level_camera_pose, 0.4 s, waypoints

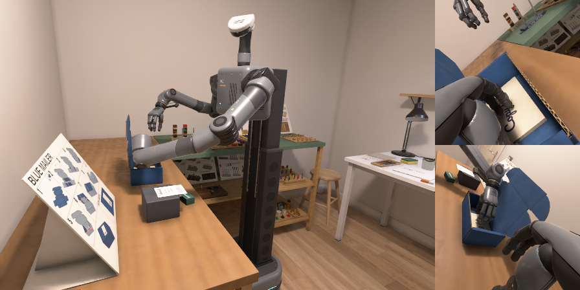R -348 279 1396, -4 98 -17, -31 -18 -93, 50, tips 17 14 123, 27 80 125, 6 80 124, -13 40 67. L -319 425 1075, -6 99 16, 29 17 -94, 57, tips 17 -9 123, 27 -83 124, 6 -83 125, -16 -83 121. Base. Camera 452, 1 25 97, 100 -4 0
R413570599496598483469482407050t500500500i500500500m500500500r500500500 L420606519494599516529517406057t500500500i500500500m500500500r500500500 B500500500

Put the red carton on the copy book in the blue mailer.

Rr500500501 L420606518495599515530516406056t500499500
